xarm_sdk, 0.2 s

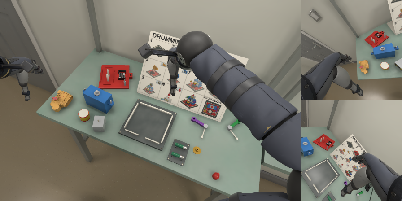R 519 -312 1129, 0 0 -100, 100 0 0, 96, tips 15 -12 123, 21 106 124, 4 106 125, -13 107 122, -28 104 102. L 531 152 1051, 0 0 -100, -100 0 0, 96, tips 15 12 123, 21 -106 124, 4 -106 125, -13 -107 122, -28 -104 102. Base. Camera 80 -229 1591, 60 -3 -80, 2 -100 5
right.set_servo_cartesian([519.4, -312.1, 1129.4, 179.8, 0.1, 90.1])
right.set_gripper_position(850)
right.move_thumb(14.9, -12.0, 123.1)
right.move_index(21.1, 105.6, 124.2)
right.move_middle(3.9, 106.3, 125.3)
right.move_ring(-12.5, 106.7, 121.6)
right.move_little(-28.1, 104.3, 102.2)
left.set_servo_cartesian([531.4, 152.4, 1050.6, -179.8, -0.1, -89.9])
left.set_gripper_position(850)
left.move_thumb(15.1, 12.0, 123.1)
left.move_index(21.1, -105.7, 124.2)
left.move_middle(4.0, -106.2, 125.3)
left.move_ring(-12.5, -106.9, 121.5)
left.move_little(-28.1, -104.4, 102.2)
base.move(0.0, 0.0, 0.0)

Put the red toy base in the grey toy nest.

right.set_servo_cartesian([522.9, -314.2, 1126.4, 180.0, 0.0, 90.1])
left.set_servo_cartesian([535.9, 150.5, 1048.5, -180.1, 0.0, -89.9])
base.move(29.2, -1.0, -4.5)
